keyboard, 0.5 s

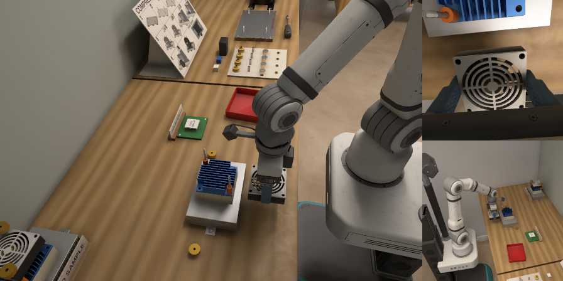R 98 565 416, 0 100 1, 21 -1 98, 81. Camera 650, -4 71 70, 100 6 0

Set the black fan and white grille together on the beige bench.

> d1 f53 x6
